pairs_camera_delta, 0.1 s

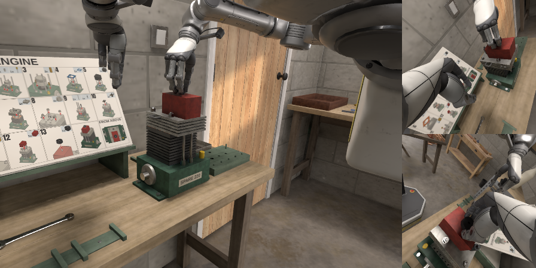R -57 -136 778, -5 95 30, -42 25 -87, 30, tips 15 27 134, 26 73 135, 7 73 135, -11 43 71. L -191 -122 599, -5 95 30, 20 30 -93, 11, tips 15 -31 134, 17 -70 136, 7 -47 80, -11 -44 71. Base. Camera 422, 6 -95 -29

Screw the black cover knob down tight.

R: position x=+2 y=-1 z=+0 rotation rx=-1.6 ry=+25.2 rz=+8.0 grip=-16 thumb thumb_x=+1 thumb_y=+9 thumb_z=-2 index index_x=-1 index_y=-3 index_z=-1 middle middle_x=+0 middle_y=-5 middle_z=-1 ring ring_x=+0 ring_y=+0 ring_z=-2 | L: position x=+1 y=-1 z=+0 rotation rx=-0.1 ry=+0.0 rz=+0.1 grip=+1 thumb thumb_x=-1 thumb_y=+0 thumb_z=+0 index index_x=+0 index_y=+0 index_z=+0 middle middle_x=+0 middle_y=+0 middle_z=+0 ring ring_x=+0 ring_y=+0 ring_z=+0 | base forward=+0 left=+0 turn_left=+0.0
